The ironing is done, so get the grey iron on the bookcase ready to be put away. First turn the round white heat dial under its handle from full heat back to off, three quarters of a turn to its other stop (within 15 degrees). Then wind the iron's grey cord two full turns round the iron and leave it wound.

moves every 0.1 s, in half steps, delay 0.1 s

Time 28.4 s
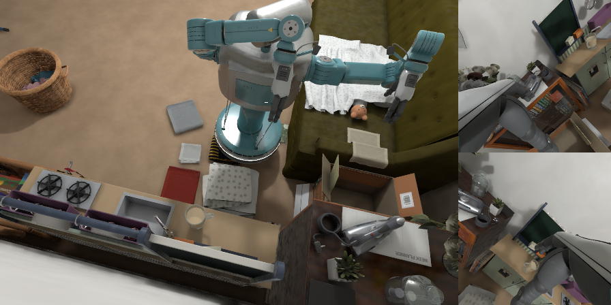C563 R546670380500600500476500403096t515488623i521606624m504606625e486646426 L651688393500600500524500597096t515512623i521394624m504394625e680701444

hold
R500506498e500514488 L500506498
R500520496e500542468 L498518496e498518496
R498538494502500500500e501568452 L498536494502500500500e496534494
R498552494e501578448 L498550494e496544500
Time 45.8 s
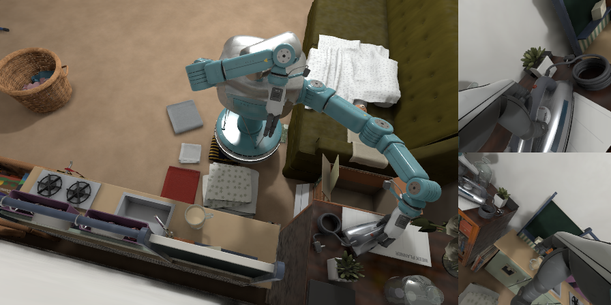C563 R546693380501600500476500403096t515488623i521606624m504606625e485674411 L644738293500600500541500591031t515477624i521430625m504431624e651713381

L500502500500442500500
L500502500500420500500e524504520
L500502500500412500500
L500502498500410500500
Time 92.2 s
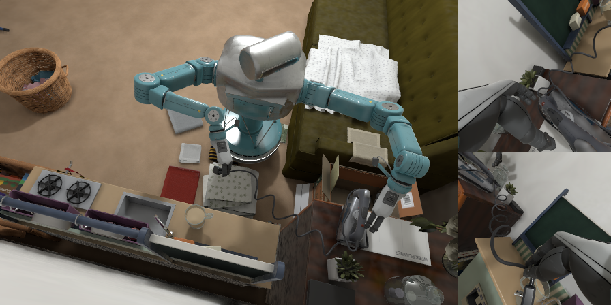C563 R508740351506595469518469407002t517536626i522552626m505552624e433701418 L632721304516598488560500580082t515502625i522404626m504405626e657701392

L504508504492606494500
L502518502494596496500
L500532500496568498500
L500542500498538500500
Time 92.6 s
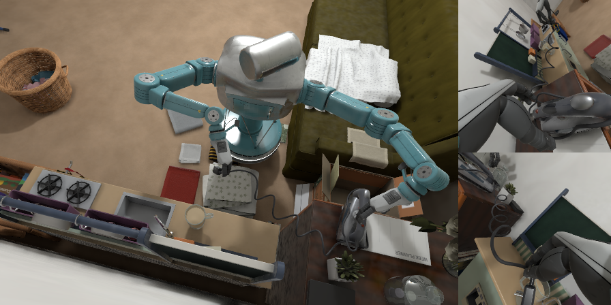C563 R508741351506595469518469407002t517536626i522552626m505552624e433701418 L632724304506596473598500521082t515502625i522404626m504405626e651703385

L502540500500516500500
L502530502
hold
L500504500
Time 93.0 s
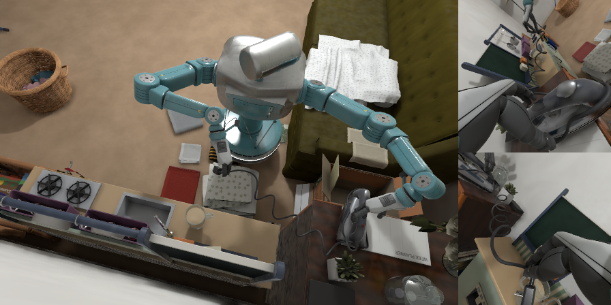C563 R508741351506595469518469407002t517536626i522552626m505552624e433701418 L632731305502596473600500510082t515502625i522404626m504405626e650706383

hold
hold
L490500512
L482500520
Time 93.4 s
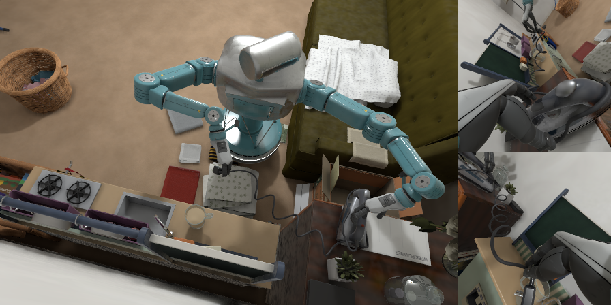C563 R508741351506595469518469407002t517536626i522552626m505552624e433701418 L632731305503596473600500510082t515502625i522404626m504405626e650706383

L488500516
L496500506
hold
hold
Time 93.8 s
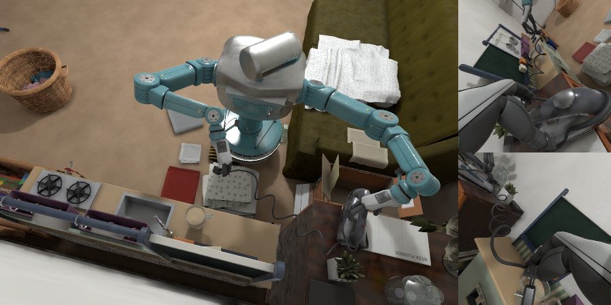C563 R508741351506595469518469407002t517536626i522552626m505552624e433701418 L630731307503596473600500510082t515502625i522404626m504405626e654707386

Lt507495500i500506500m500507500
Lt506483501i500514501m500513500
Lt503477502i502510502m499507503
Lt500477500i502514500m499513498
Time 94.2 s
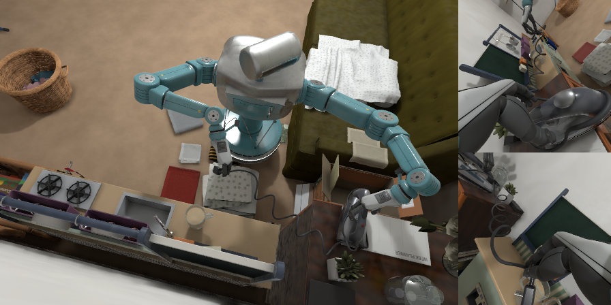C563 R508741351506595469518469407002t517536626i522552626m505552624e433701418 L630731307503596473600500510063t520492625i522414626m504414626e654707386

Lt501477498i501514499m500514497
Lt502477496i500514498m500514497
Lt502478495i499514497m501511498
Lt502478495i499513497m500512497
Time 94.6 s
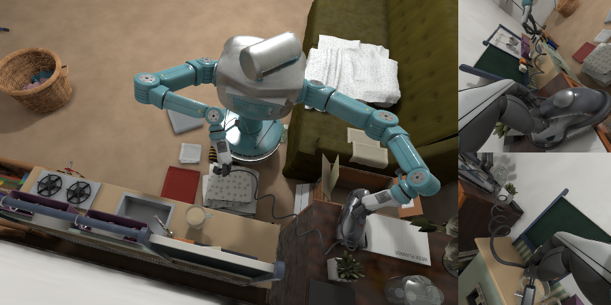C563 R508741351506595469518469407002t517536626i522552626m505552624e433701418 L630731307503596473600500510031t520472626i523430625m503423625e654707386

Lt502478495i498513496
Li498513496
hold
hold
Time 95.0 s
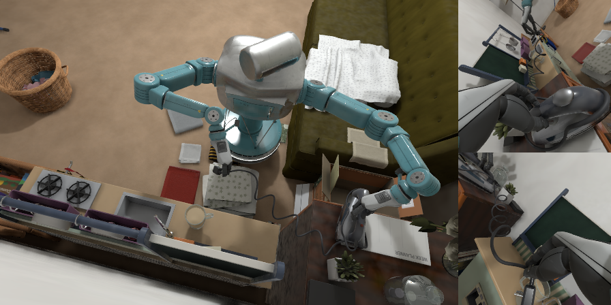C563 R508741351506595469518469407002t517536626i522552626m505552624e433701418 L630731307502596473600500509029t519472627i523432625m503424625e654707386

hold
hold
L502498500
L502498498
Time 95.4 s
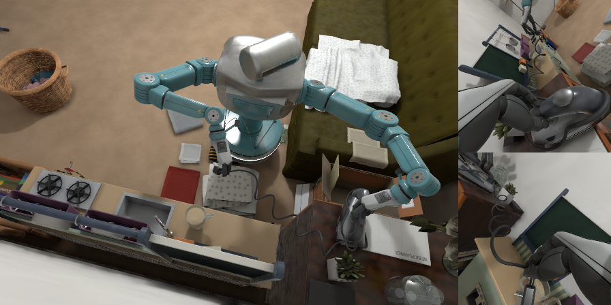C563 R508741351506595469518469407002t517536626i522552626m505552624e433701418 L630731307503596473600500509029t519472627i523432625m503424625e654707386

hold
hold
hold
R406500523508524500500e453504555 L500498500500484500500
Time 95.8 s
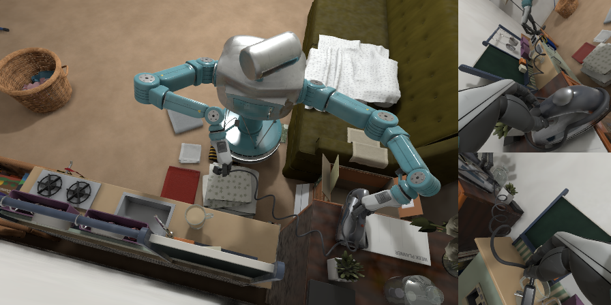C563 R508741351506595469518469407002t517536626i522552626m505552624e433701418 L630731307503596473600500509029t519472627i523432625m503424625e653707385

R315502546516546502500e417510611 L500498500500468500500
R295502558516552500500e419522627 L500496498502450500500e530508528
R331506550512546500500e443528609 L502498494502436502500
R390514535508532500500 L504498492504428502500
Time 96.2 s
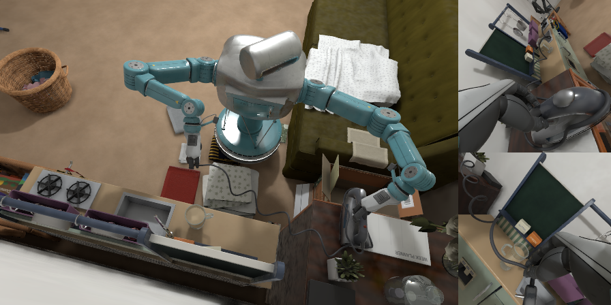C563 R474741360498597477490477403001t517536626i522552626m505552624e420703436 L630731307510596475594500535029t518472627i523432625m503424625e657707389

R446514519504516502500 L504496490506428504500
R500518502500500502500t502535485 L506496490506428508500
R532518486498490502500 L506496490508428510500
R548512483498486502500 L506496490508426512500
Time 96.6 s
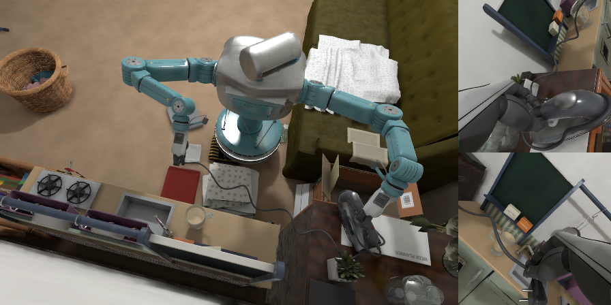C563 R465745363496598479481479404001t517536626i522552626m505552623e415708445 L631731305516598486564500577030t517473627i523432625m503423625e660707393

R552504483498486502500 L506496490508426512500
R550502487498486500500 L506494496506428516500
R546502487498486500500e514488472 L504494498504428518500
R542500488498486500500 L504494498502428520500e492494494
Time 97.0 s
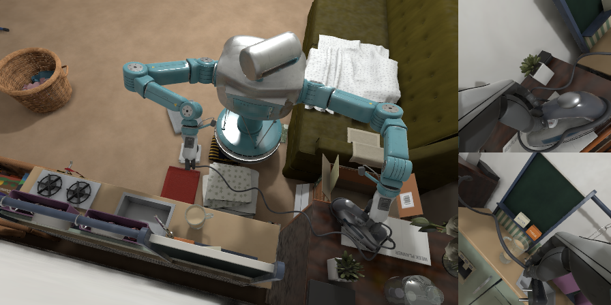C563 R476746359497597478491477403001t517536626i522552626m505552623e418707437 L632731304510599498518500598029t518473627i523433625m503424624e659704393

R540498490498488500500 L502494500500428520500
R542500490498488500500 L502494502498428520500
R544500491496488500500 L502494502496428520500
R548500489496486500500 L502494502492428518500
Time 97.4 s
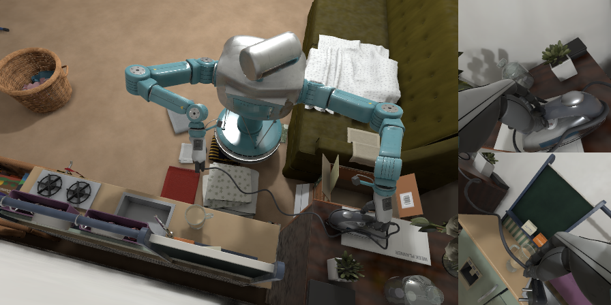C563 R485746357499597476499476403001t517536626i522552626m505552623e421705432 L632731304497600499467500594029t518473627i523433625m503426624e658703392

R554500487496484500500 L502494502490428516500
R562500485494484500500e526492462 L502494504490428516500e482492484
R566498483494484498500e532490460 L500496504488428514500
R572498483494482498500e532496458 L500496504488428510500
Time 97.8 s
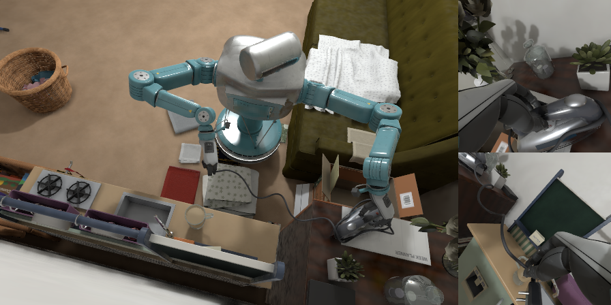C563 R497747354502596473509473404001t517536626i522552626m505552623e426704424 L632731304489599487424500565028t517473627i522433624m503426624e655701389

R576498483492480498500i496477489e537500456 L498496504490428506500
R586498479488478498500e543502452 L498498502490428504500
R602494475486476498500e555504445 L498498502492428502500
R628488468484472496500e571508435 L498498502494428502500
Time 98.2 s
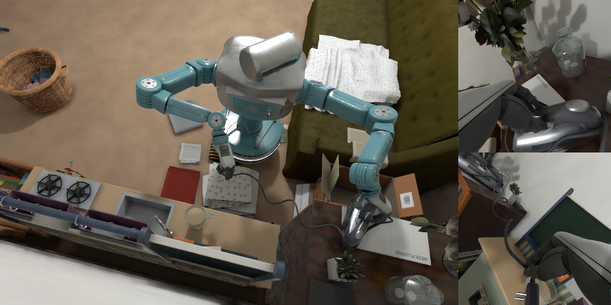C563 R514746350507594467522466408001t517536626i523553626m505552624e434704415 L632730304496597475402501519029t514473627i522434624m503426624e648698384

R648484462480470492500e591514429 L496498502496430502500
R667484454474470488500e603524429 L498498502496442500500
R665490452470472488500e609538435 L498498500498458500500
R610496471480480492500e570532461 L500498500500476500500
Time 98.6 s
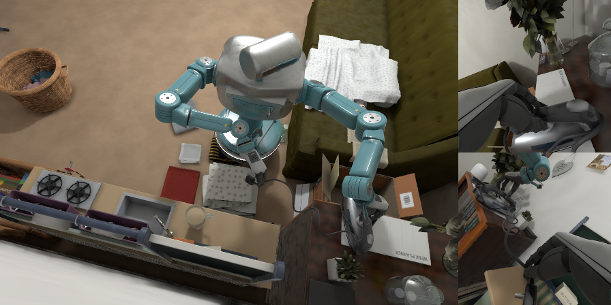C563 R546743340520588456537452421001t517536626i523553627m505552624e453706401 L632730304507596473403500475028t515473627i522434624m503426624e635696376

R544496493e526516486
R508494500e502506498 L498498502
R502498500498498498500e500502500
R500500500
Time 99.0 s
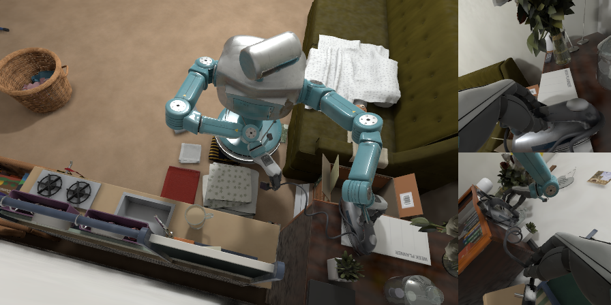C563 R556743338525584452541446426001t517537626i523553627m505552624e462710396 L632730304509596474405500468028t515473627i522434624m503426624e631697374

hold
L500498500
hold
Lt507484497i499507498m500506499
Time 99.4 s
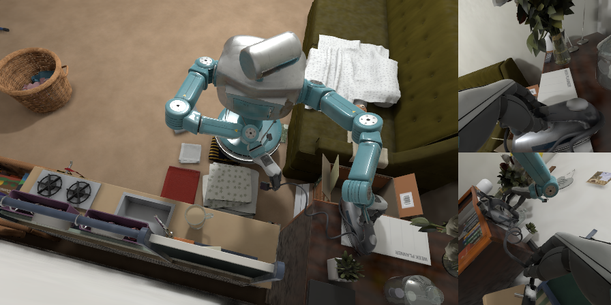C563 R556743338526584452540446426001t517537626i523553627m505552624e462710396 L632730304509596474405501468028t515473627i522434624m503426624e631697374

Lt502495500i500502500m500502500
Lt500501500i500499500m500499500
Lt500501500i500499500m500499500
Lt500501500i500498500m500498500
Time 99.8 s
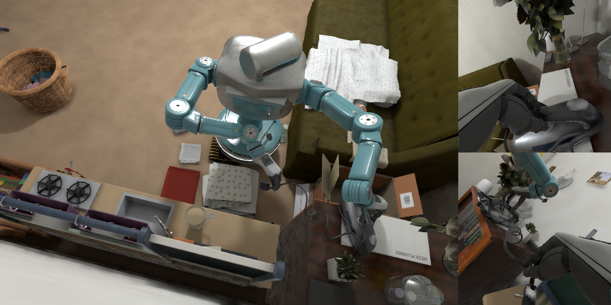C563 R556743338526584452540446426001t517537626i523553627m505552624e462710396 L632730304509596474405500468031t515475627i522433625m503425624e631696374

Lt501502499i500498500m500498500
Lt501506498i500493500m500493500
Lt500512498i499487501m501488501
Lt500515498i499483501m501484501
